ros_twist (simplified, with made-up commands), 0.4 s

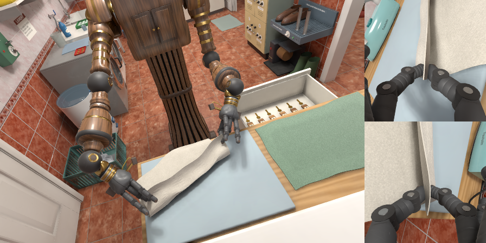R 816 -226 263, 41 55 -73, 72 29 63, 0, tips 0 -5 145, 23 78 145, 0 8 148, -23 84 143. L 673 117 259, 70 -54 -47, -67 -27 -69, 0, tips 0 7 146, 23 -77 145, 0 -5 148, -23 -87 141. Camera 1169 -10 934, -70 -1 -71, 22 95 -23

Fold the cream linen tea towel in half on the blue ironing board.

right_twist: {linear: {x: -0.076, y: -0.053, z: -0.010}, angular: {x: 0.04, y: 0.30, z: 0.10}}
right_gripper: {position: 0.000}
right_thumb: {thumb_x: 0.000, thumb_y: 0.000, thumb_z: 0.000}
right_index: {index_x: 0.000, index_y: 0.000, index_z: 0.000}
right_middle: {middle_x: 0.000, middle_y: 0.000, middle_z: 0.000}
right_ring: {ring_x: 0.000, ring_y: 0.000, ring_z: 0.000}
left_twist: {linear: {x: -0.126, y: -0.064, z: -0.019}, angular: {x: 0.04, y: -0.13, z: 0.00}}
left_gripper: {position: 0.000}
left_thumb: {thumb_x: 0.000, thumb_y: 0.000, thumb_z: 0.000}
left_index: {index_x: 0.000, index_y: 0.000, index_z: 0.000}
left_middle: {middle_x: 0.000, middle_y: 0.000, middle_z: 0.000}
left_ring: {ring_x: 0.000, ring_y: 0.000, ring_z: 0.000}
